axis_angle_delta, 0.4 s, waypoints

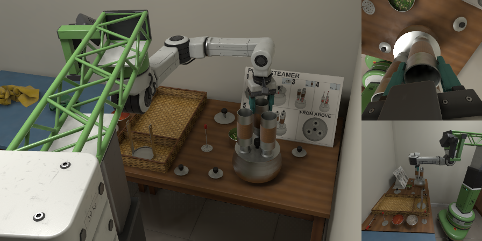R 599 -414 282, 0 0 -100, 28 -96 0, 59. Base. Camera -796 -369 1249, 79 15 -59, 13 -99 -8

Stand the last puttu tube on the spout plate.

position: 0.0 0.0 -0.2; gripper: 7.1
base: 0.0 0.0 0.0
